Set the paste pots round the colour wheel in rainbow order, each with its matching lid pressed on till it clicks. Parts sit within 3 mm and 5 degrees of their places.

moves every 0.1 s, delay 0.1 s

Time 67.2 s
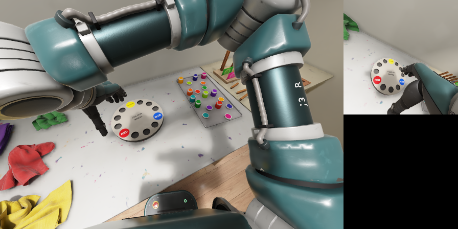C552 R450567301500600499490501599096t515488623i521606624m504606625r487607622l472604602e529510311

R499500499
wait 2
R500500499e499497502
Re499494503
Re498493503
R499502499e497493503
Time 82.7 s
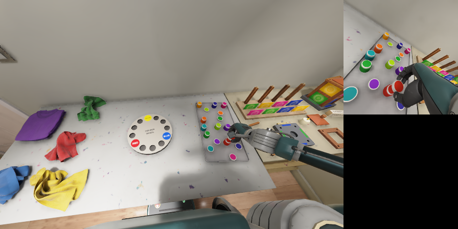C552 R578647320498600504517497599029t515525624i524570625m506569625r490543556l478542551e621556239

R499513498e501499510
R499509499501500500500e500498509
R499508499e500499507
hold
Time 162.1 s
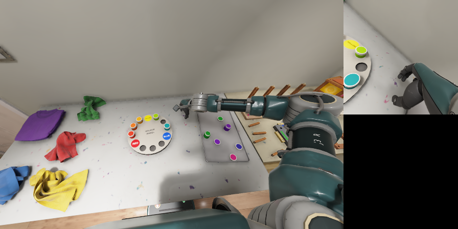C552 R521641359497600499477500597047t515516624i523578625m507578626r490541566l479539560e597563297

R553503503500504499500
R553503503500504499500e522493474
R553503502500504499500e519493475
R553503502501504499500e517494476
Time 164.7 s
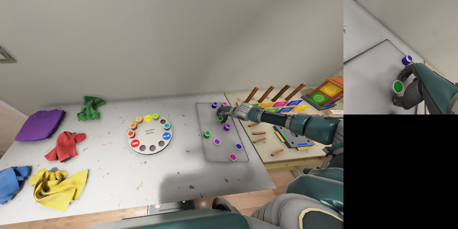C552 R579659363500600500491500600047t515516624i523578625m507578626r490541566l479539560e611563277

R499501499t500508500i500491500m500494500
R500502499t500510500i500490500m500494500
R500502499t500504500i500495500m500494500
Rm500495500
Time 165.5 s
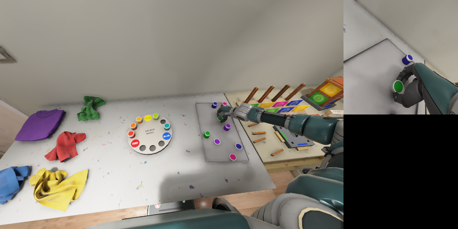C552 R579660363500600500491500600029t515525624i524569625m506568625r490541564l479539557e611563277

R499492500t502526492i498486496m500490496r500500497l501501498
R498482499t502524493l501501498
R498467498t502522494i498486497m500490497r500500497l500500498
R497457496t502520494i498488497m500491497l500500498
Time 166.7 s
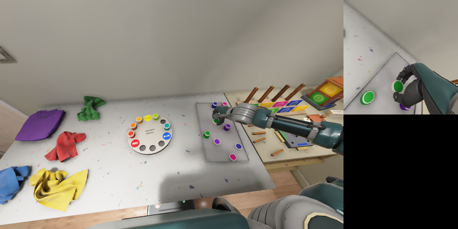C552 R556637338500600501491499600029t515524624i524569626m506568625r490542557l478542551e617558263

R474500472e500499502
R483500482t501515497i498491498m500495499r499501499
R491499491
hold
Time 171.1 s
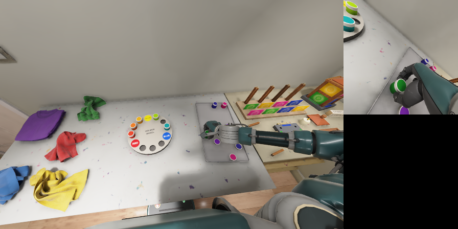C552 R550655331500600500490500600028t515525624i524568625m506568624r490541565l479539558e614564270

R499472499t504531489r500500497
R498458499i498483495m500487495r500500497l501500498
R489455502500502500500i498484495r500500497l500500498e503487496
R473463508500504500500t503528491m500488496r500500497l500500498e493491520
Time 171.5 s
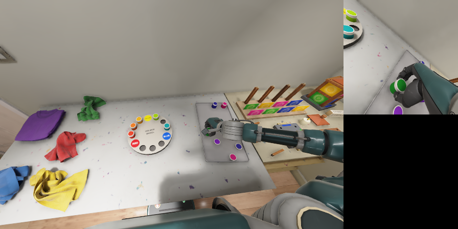C552 R549642332500600500491500600027t515526624i524568625m506567624r490541561l479540556e616559266

R458477515500505500500t503527491i497485496l500500498e481500542
R450491518500505499500t503525492i497486496m500489496r500501497l500501498e471506554
R448500519500505499500t503522493i498488497m500490497l500501498e464510556
R447503518500505500500t502520494i499489497m500491497l500501498e458511553
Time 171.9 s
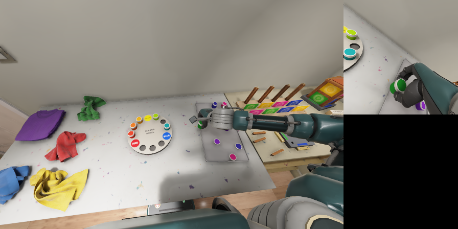C552 R532634338500600500498500600027t515526624i524568625m506568625r490541558l479540553e605561287

R447503518500506500500t502519495m500492497r500501498e456511548
R447503518501506500500t502518495l500501499e454510543
R447504518501505500500t502518495i498490497r499501499e451510538
R448504518500505500500r499501499e449509533
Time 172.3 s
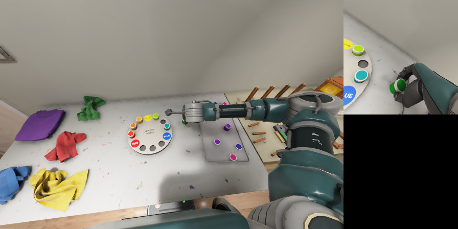C552 R510636346501600500506500600028t515525624i524568625m506568625r490542556l478542551e585565306

R448503518500505500500t503521494i498489497e448509528
R449503518500505500500t503523493i498488497m500490497r500501500e448509523
R456502515501505500500t503524493i498487497e454507517
R468501510501504500500
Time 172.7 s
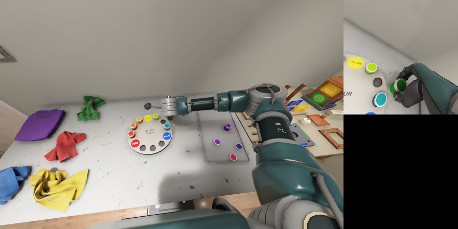C552 R489638354501600499514501599027t515525624i524568625m506568625r490543556l478542551e563568317

R482500505m499490496
R493500502t502522493i498487496
Rt502520494i498488497m499491497
R500500499
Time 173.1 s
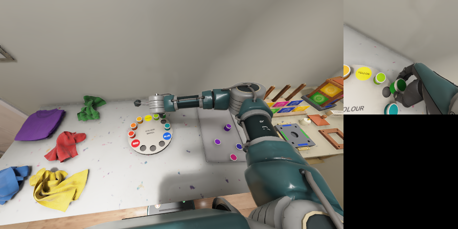C552 R482638357501600500516500599027t515526624i524568625m506568625r490543556l478542551e558569318

hold
hold
Rt502519495
R499500498
hold
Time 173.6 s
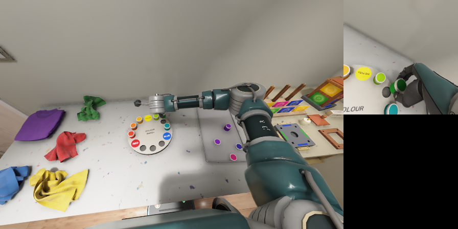C552 R482638357501600500516500599028t515525624i523568626m505568625r490543556l478542551e559569318

hold
Ri499490497m501493497
hold
R499501499t501518495
R499510498
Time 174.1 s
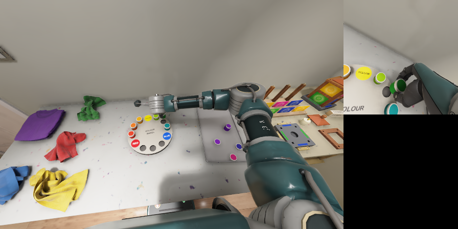C552 R482638357501600500516500599028t515525624i524568625m506568624r490543556l478542551e558569318

R498520497t502520494i499489497m499492497
R498527498t502521494m499491497
R498528498e495513498
R499522498
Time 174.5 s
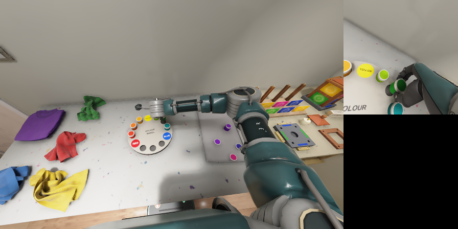C552 R482647356501600500516500599027t515525624i524568625m506568624r490543556l478542551e557575317

R499515498
R499510499
R500509499
hold
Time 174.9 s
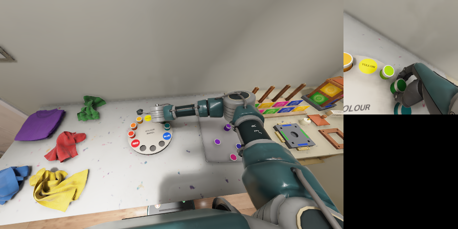C552 R482654356501600500516500599027t514525624i524568625m506568624r490543556l478542551e556578317

R499501499
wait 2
R499499499t502511498i499494499m500495499
Rt501500500i500499500m500499500
R499498499t500499500i500501500m500501500
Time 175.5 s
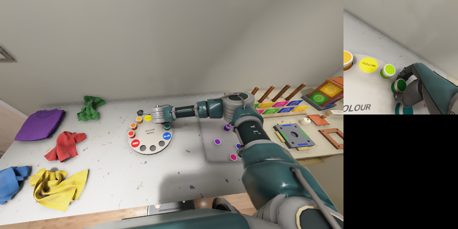C552 R482654356501600500516500599029t515524624i524568626m506568625r490543556l478542551e556578317

Rt500499500i500502500m500502500
R499498499t500499500i500502500m500502500
R499495499t500498500i500503500m500503500
R500484499500500501500t500494500i500506500m500506500r500498503l501498502
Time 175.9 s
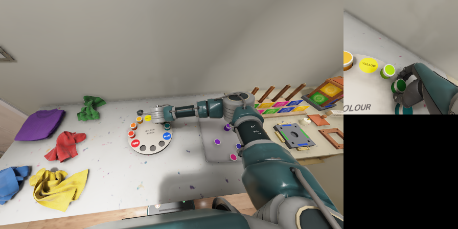C552 R482653356501600500516500599035t515522624i525572626m506571625r490543556l478542551e556578317

R500474498500500502500i499506500m500506500r500497504l500499503e508486502
R499478492501500503500i499504500r500498506l501498506e508488501
R498489485501500503500l500499504
R498500482500500502500
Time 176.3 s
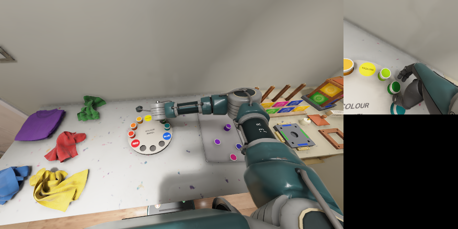C552 R482646353497600501516500599044t514517624i524577626m506577625r490540562l479540556e559574317

R499506484500500502500r500500502l500500502
R499510490r500500502
R499511495r500500502
R498512497r500500502l501500501
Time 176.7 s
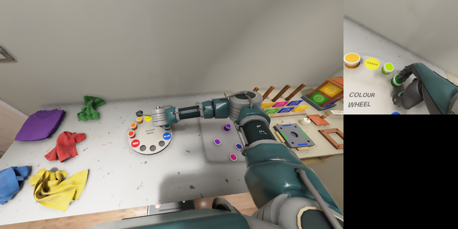C552 R481648349495600502516499599044t514517624i524576626m506576624r490540564l478540558e560577316

R498515495r500500502
R498518494m501501501l500500501
R498520494
Rm501500502
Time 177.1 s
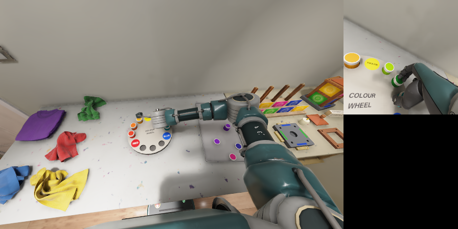C552 R481649350495600505517496598044t514517624i523577625m505576623r490540566l478539559e559578317

Rm502501503
Ri501500501
hold
R498517495t501499500i501502501m502502504
R499506497m502503504e501496501
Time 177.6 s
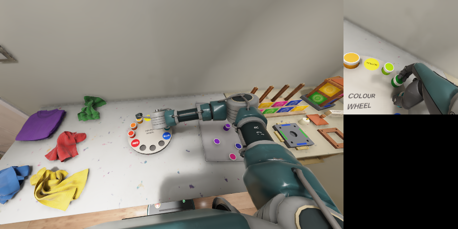C552 R481649350495600506517495598044t515517624i524576625m506576624r490540566l478539559e558578317

R500494499
R501486500i500501500m501503503
R505480498
R520476491499500500500i499500500m499499499
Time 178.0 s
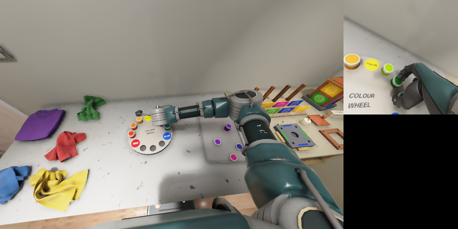C552 R482644349495600501516499599048t515516624i524578626m508580628r490540566l478539559e562574316

R535478486m499498498e536485490
R545488484e545486484
R549497483499500499500e546490479
R550503483e547493474
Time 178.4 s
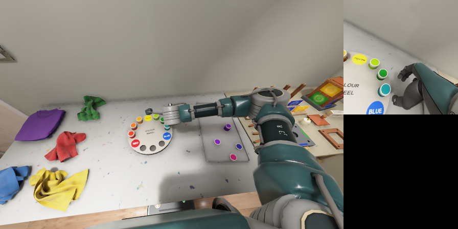C552 R503639342496600501517500599047t515516624i523578626m507577626r490540566l478539559e578569310

R550503483500500499500e545494470
R550504483500500499500e545493466
R550503483500500499500e543492462
R550503483e541490458
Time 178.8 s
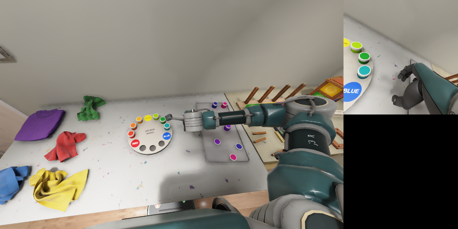C552 R524640335497600501516500599047t515516624i523578626m507577626r490540566l478539559e597566296

R550503482500500499500
R551503482
R551504482499500499500
R550504483
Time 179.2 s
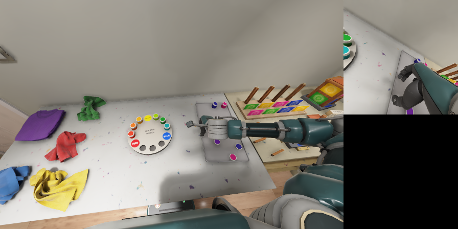C552 R543642329497600500516500599047t515516624i523578626m507577626r490540566l478539559e612562275

R550503483500500499500
R550503483
R550503483500500499500
R551503483500500498500
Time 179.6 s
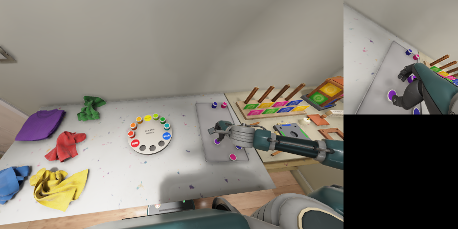C552 R565643322498600500516500599047t515516624i523578626m507577626r490540566l478539559e620557251

R551503483
R550503483e502489453
R547502484e499492457
R536501488e498492470
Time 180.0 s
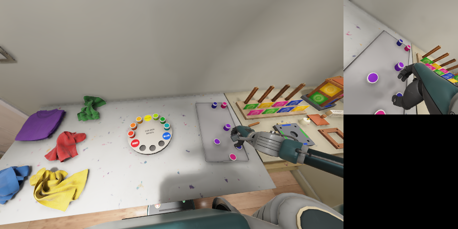C552 R586644316500600500516500599047t515516624i523578626m507577626r490540566l478539559e621552232

R523501492500500499500e498495485
R510501496
hold
hold
